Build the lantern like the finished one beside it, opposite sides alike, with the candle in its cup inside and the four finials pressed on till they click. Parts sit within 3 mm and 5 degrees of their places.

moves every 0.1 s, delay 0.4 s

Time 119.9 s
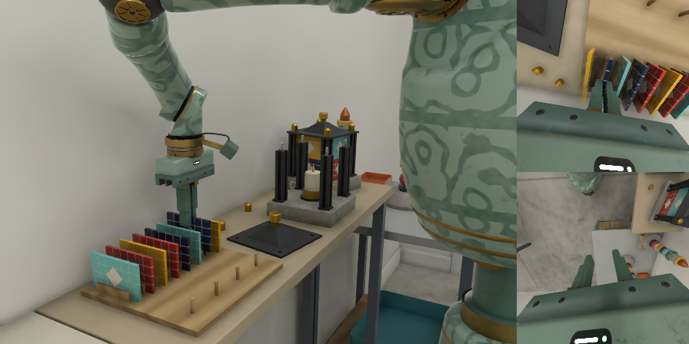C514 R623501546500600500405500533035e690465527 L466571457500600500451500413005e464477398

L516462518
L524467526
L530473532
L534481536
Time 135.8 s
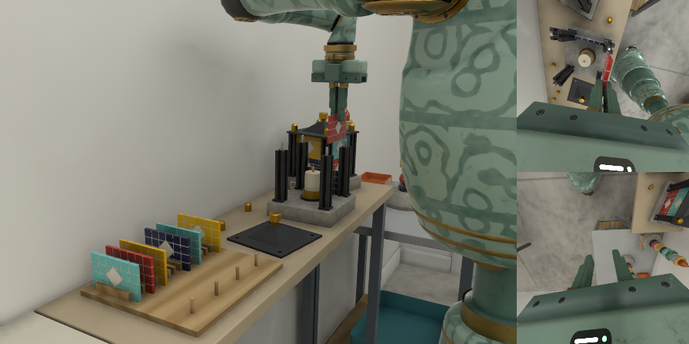C514 R623501546500600500405500533035e690465527 L542534516500600500587500451005e494473461

L500505500
L500505500
L500505499
L500505499
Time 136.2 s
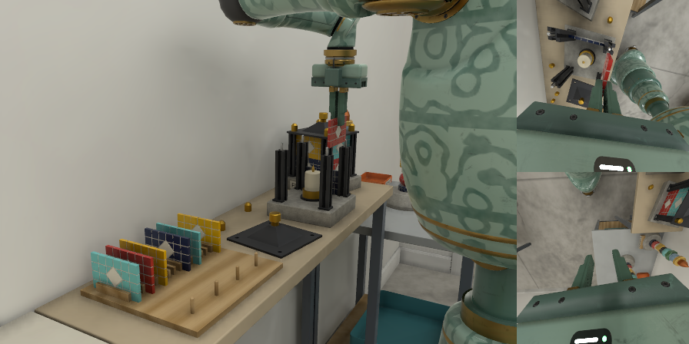C514 R623501546500600500405500533035e690465527 L542536515500600501587500451005e494475461

L500505500
L500504500
L500504499
L500504499
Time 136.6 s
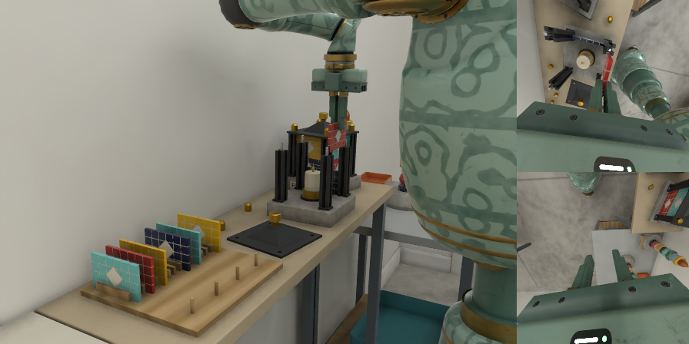C514 R623501546500600500405500533035e690465527 L542538515500600501587500451005e494476461

hold
hold
hold
L500508500
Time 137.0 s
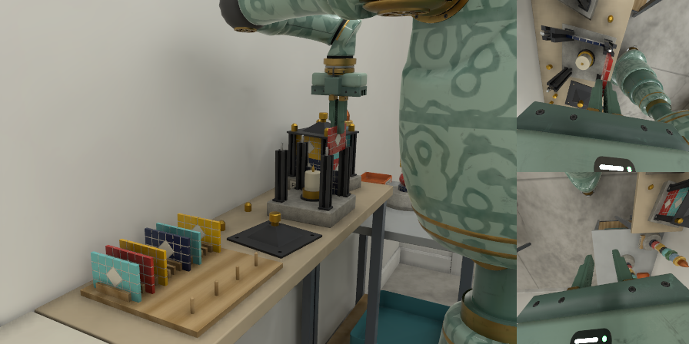C514 R623501546500600500405500533035e690465527 L542540515500600501587500451005e494477461

L500518499
L500529499
L500536499
L501540499e506528498
